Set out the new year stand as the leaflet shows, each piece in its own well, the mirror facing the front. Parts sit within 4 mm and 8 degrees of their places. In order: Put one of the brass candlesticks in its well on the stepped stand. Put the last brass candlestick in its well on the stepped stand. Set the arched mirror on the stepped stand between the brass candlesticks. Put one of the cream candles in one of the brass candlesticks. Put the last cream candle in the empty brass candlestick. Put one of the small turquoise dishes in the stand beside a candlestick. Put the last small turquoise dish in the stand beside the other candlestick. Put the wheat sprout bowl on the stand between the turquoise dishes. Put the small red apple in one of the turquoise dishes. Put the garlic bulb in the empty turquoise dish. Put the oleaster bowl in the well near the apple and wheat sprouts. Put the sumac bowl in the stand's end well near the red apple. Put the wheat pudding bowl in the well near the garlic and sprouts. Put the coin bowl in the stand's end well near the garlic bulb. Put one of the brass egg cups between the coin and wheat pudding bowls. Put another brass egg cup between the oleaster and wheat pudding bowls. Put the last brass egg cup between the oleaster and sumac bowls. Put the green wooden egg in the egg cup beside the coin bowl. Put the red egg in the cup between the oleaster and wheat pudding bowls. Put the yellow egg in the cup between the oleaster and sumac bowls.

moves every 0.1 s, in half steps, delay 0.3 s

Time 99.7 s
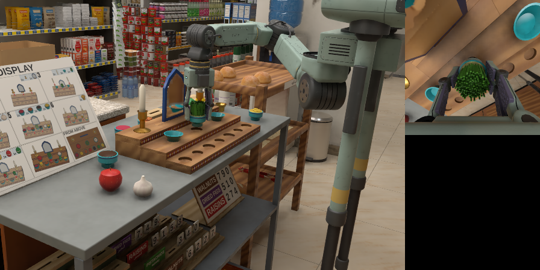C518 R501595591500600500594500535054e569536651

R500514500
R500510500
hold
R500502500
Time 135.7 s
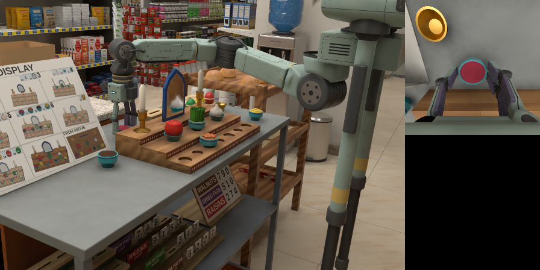C518 R442608591500600500549499587058e524549627

R500500500500500500495
R500494500
R500484500
R499464494
R499442483
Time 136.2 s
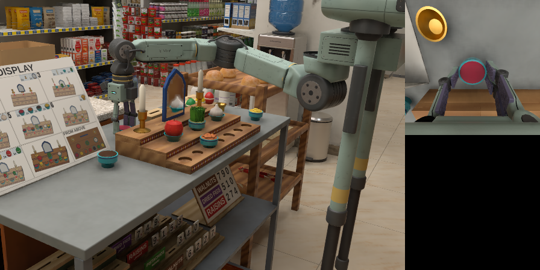C518 R442608591501600500549499587054e524549627

R498430466
R497432444
R494448424500500500500
R492460405
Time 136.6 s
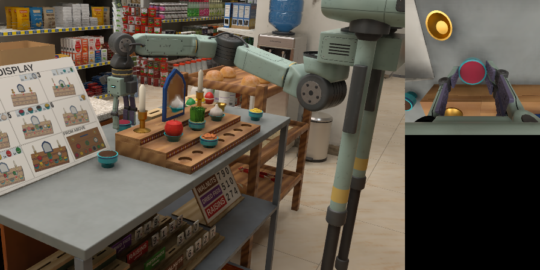C518 R442602590500600500549499587054e524546626

R492476396
R494490391
R500498394
R510498397
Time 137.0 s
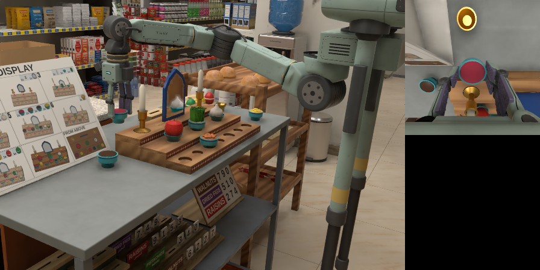C518 R441590575500600500549500587054e519540617

R525500405
R542500415
R561500437
R580500453e513494523
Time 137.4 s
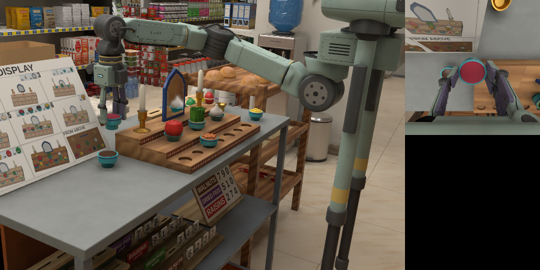C518 R441588553500600500549499587054e513539605

R594500470e519496537
R605500485e528490547
R607500497
R609502503
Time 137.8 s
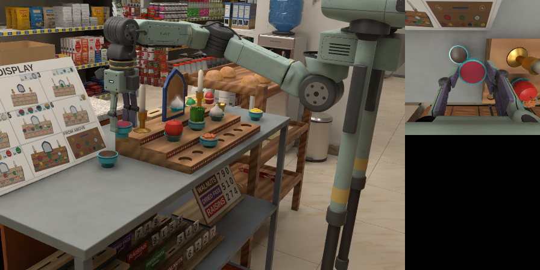C518 R453589538499600500549500587054e513537604

R607510504
R599516505
R584524506499500498500
R559530504
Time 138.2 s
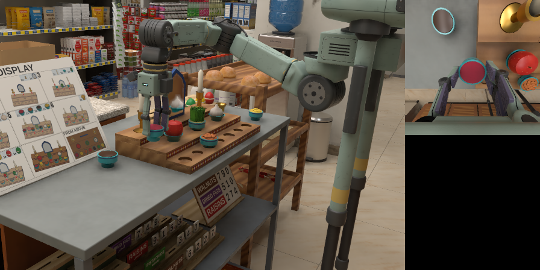C518 R475589536499600500549500587054e520534614

R534534502
R514532502
R503524501
R500514500
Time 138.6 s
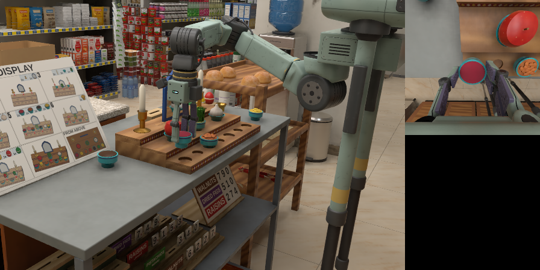C518 R493594536499600500549501587054e525533621

hold
R500502500
hold
hold
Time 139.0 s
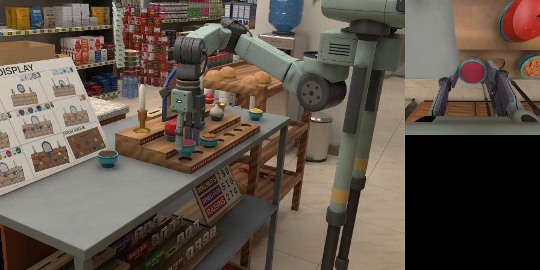C518 R494599536500600500549500587054e525535622

R499510503
R499520503
R499520503
R500514500
R500510500
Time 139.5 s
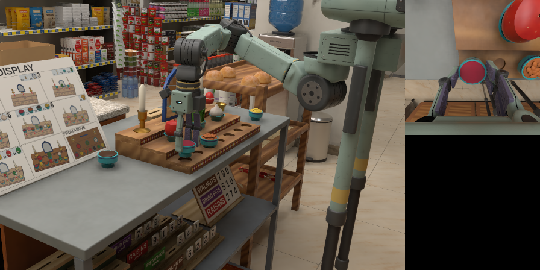C518 R494600537500600500549500587054e525536622

R500506500
hold
hold
hold
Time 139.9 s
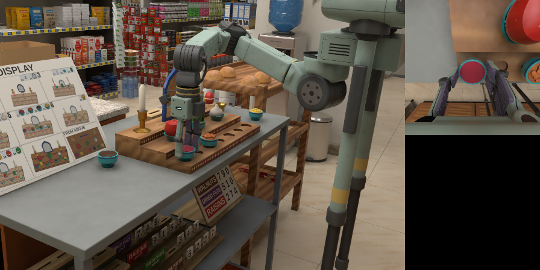C518 R494604537500600500549500587054e524537622

R500500500500500500516
hold
hold
hold
hold
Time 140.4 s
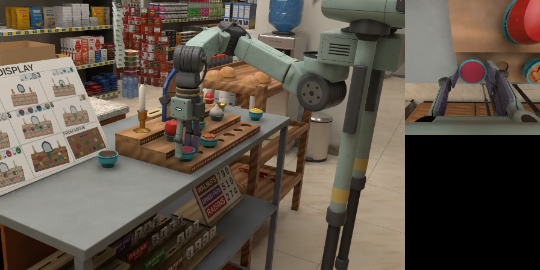C518 R494604537500600500549500587054e524537622

hold
R500494500
R500484500
R500472500
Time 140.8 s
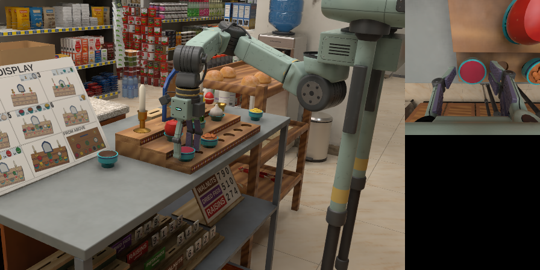C518 R494604537500600500549500587070e524537622

R500464500
R500464500e504490498
R500468500e502494499
R500478500
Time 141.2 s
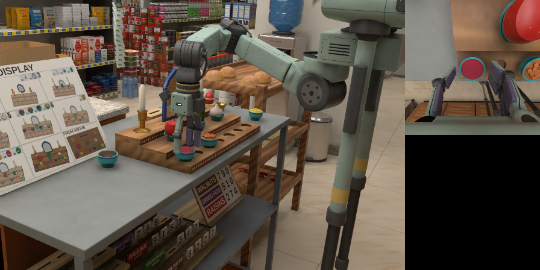C518 R494600537500600500549500587070e525536622

hold
hold
hold
hold
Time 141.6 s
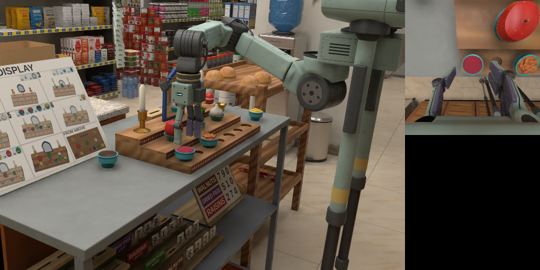C518 R494594537500600500549500587070e525534622

hold
R497500499
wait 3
B500502500
B499509500
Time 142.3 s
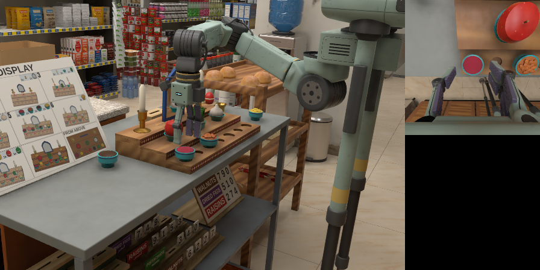C518 R494594537500600500549500587070e525534622

B498517500
B497526500
B496532499
B495536499
B495537499
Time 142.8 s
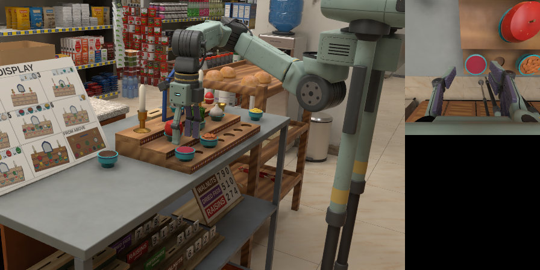C518 R493594534500600500549501587070e524534619

B495536500
B496532500
B497526499
B498518499
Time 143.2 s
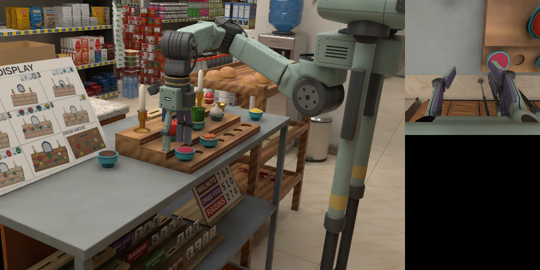C518 R487594520500600500549500587070e519534605

B499509500
hold
hold
hold
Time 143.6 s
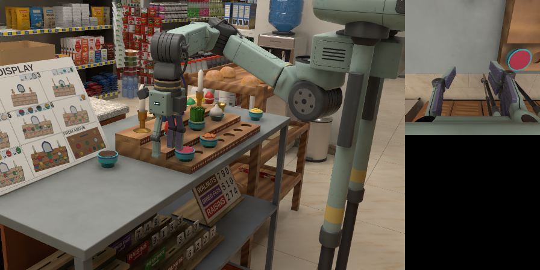C518 R483594510500600500549500587070e514534595

hold
R498500501
R494494505
R484490509
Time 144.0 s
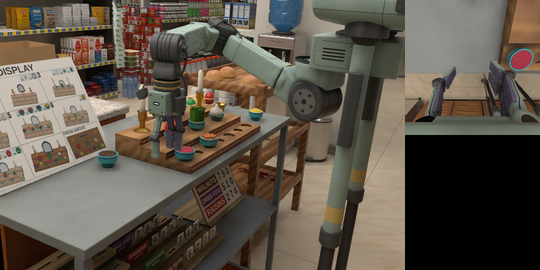C518 R483594509500600500549500587070e514534594

R463490519
R443492530
R424496541
R416502547
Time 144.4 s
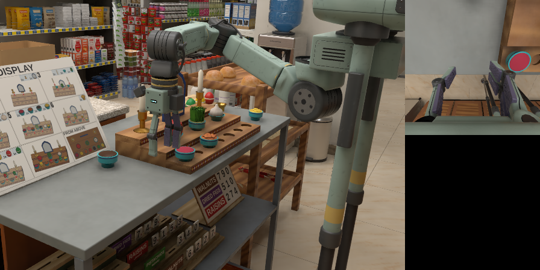C518 R480593510500600500549500587070e514534594

R411506550
R409506551
R416508547
R421512543
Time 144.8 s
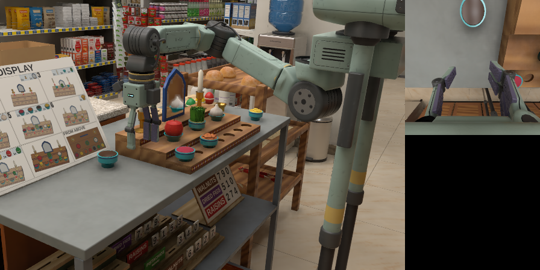C518 R464592519500600499549500587070e514536595

R434518534
R454522525
R475524513
R491524504
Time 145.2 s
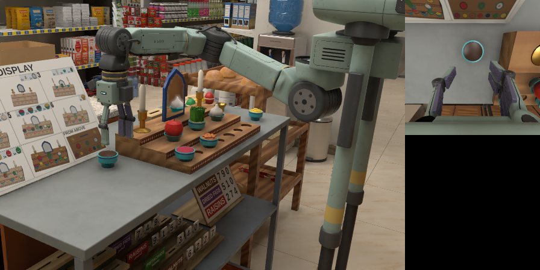C518 R446594529501600499549500587070e511539593

R499518498
R500510500
R500504500
hold
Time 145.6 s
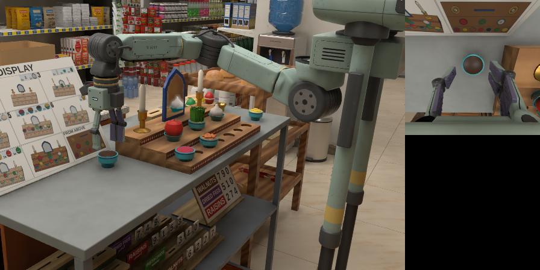C518 R442599532500600500549500587070e509542592

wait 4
R503500501
hold
hold
hold
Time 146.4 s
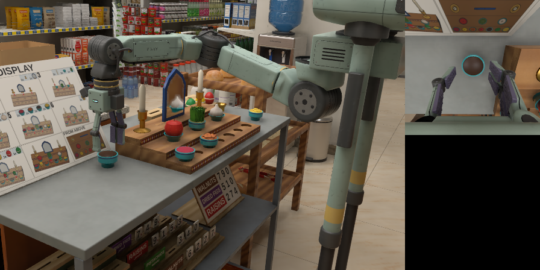C518 R442600532500600500549500587070e509543592

R498506501
R499516503
R499528503
R500534500
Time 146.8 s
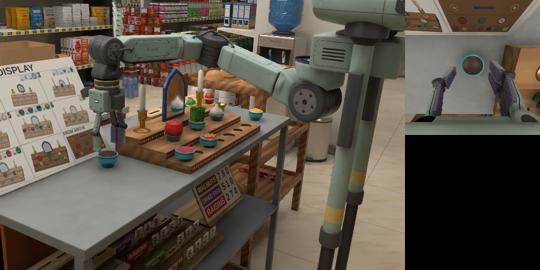C518 R442600532500600500549500587070e509543593

R500528500
R500520500
R500512500
R500508500
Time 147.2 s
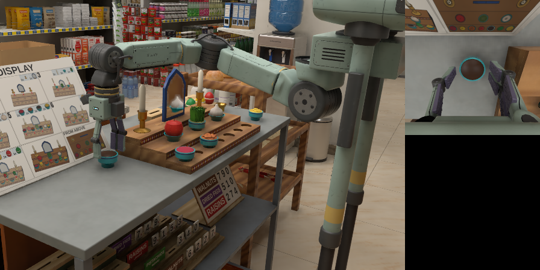C518 R442606532500600500549500587070e509545593

hold
hold
hold
R502500499500500500479
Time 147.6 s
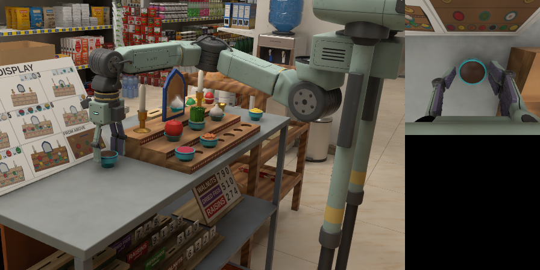C518 R442608532500600500549500587070e509547593

hold
R500500500
hold
hold
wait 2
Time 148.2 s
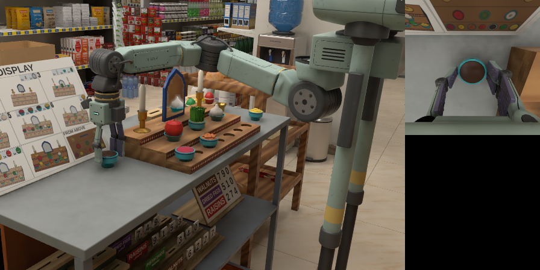C518 R442608532500600500549500587058e509547593

hold
R500494500
R500482500e499498498
R504458500e502490499
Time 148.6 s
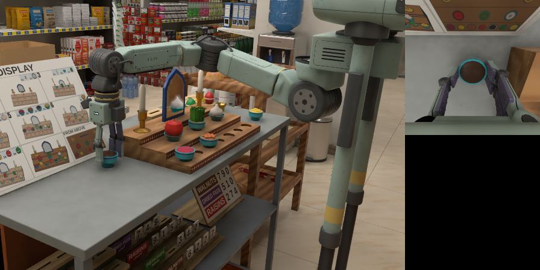C518 R442608532500600500549500587054e509547593

R510434502e509472500
R522418505
R539412509
R558424511
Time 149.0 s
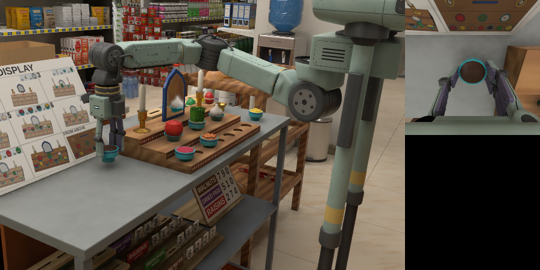C518 R443603532500600500549500587054e509546593

R574442517
R591462520
R602480521
R607494523
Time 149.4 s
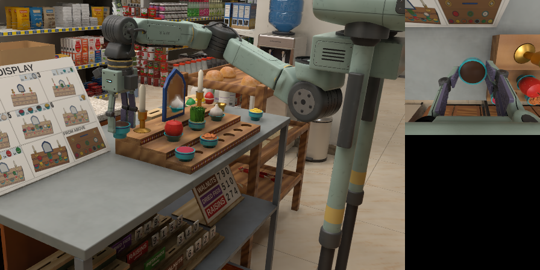C518 R452586534499600500549501587054e515537597

R607502528
R608508534e573510554
R603510543
R598510552
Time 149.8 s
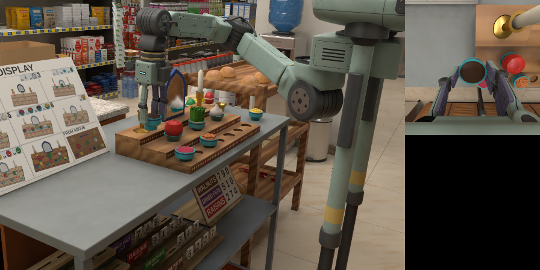C518 R473582539499600500549501587054e528532607

R592510561
R588510572
R580510580
R570510587501500497500
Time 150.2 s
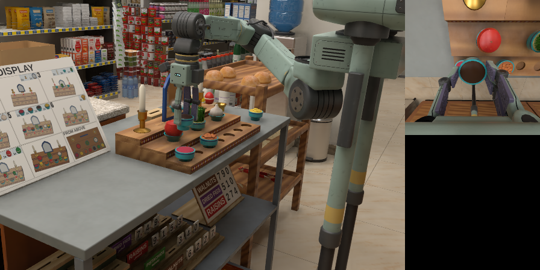C518 R495584548499600500549501587054e546534619

R561510591e624520516
R557510595e630512504
R556512598e634502489
R553516597e624508483
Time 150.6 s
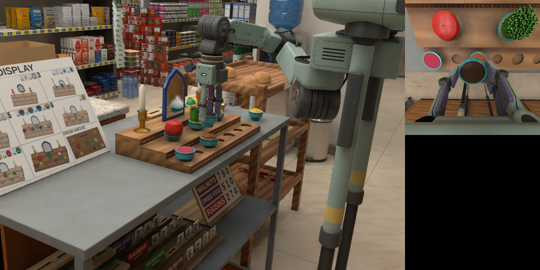C518 R511586566499600500549500587054e571542628

R549522592e614502474
R540530578e590508476
R529536553e557516485
R516536530
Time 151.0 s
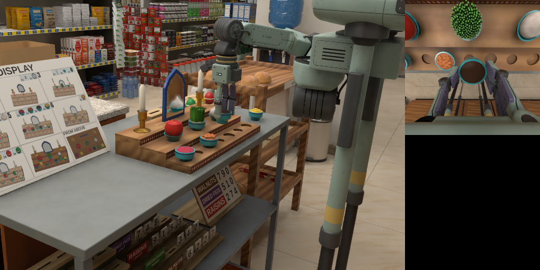C518 R522589586500600500549500587054e599544627

R506532513
R502524504
R500514500
R498506501
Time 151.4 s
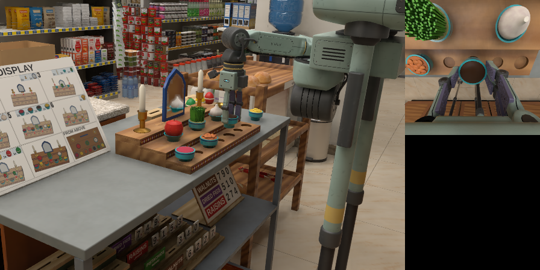C518 R528597596500600500549500587054e613547623

hold
R499500498
hold
hold
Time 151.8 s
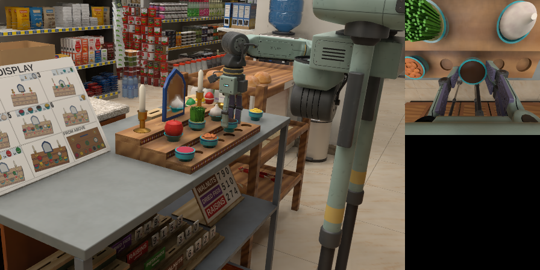C518 R528599596500600500549500587054e613549624

R502510499
R503520497
R501522497
R500516500
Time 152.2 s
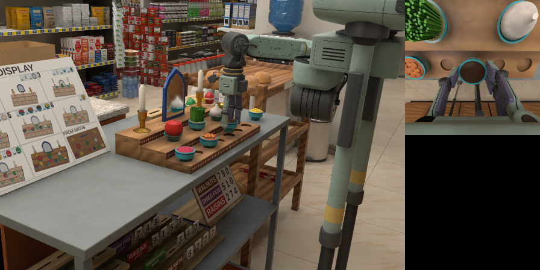C518 R528599596500600500549500587054e613549624

R500510500
R500506500
hold
R500500500
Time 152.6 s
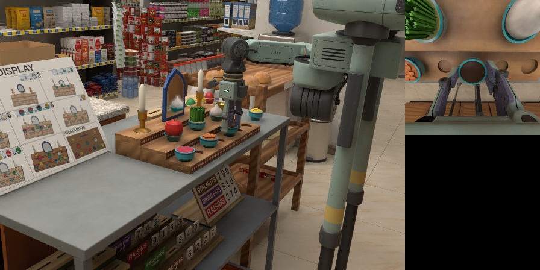C518 R528604596500600500549500587054e613551624

hold
hold
R500500500500500500516
hold
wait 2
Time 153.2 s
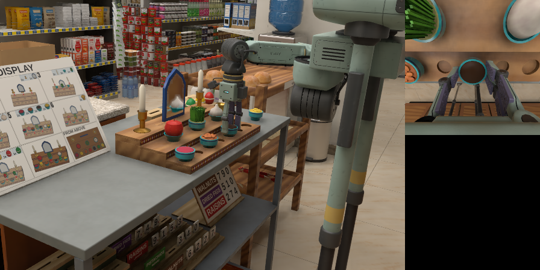C518 R528604596500600500549500587054e613551624

hold
hold
R500494500
R501482502
